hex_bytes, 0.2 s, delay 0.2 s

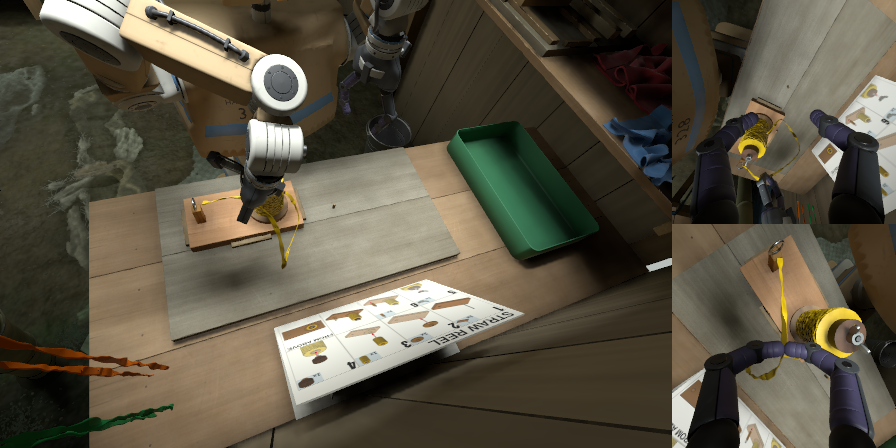R -85 542 327, -23 95 20, 28 -14 95, 0, tips 0 -8 130, 0 7 131. L 124 435 483, 0 100 -1, 76 -1 -65, 60, tips 0 39 146, 0 -38 147. Base. Camera 1558, 14 87 47, 99 -16 0

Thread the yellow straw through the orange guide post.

800800800800800800FF6800800800800800800800800800800800800858800800800800800800800800800
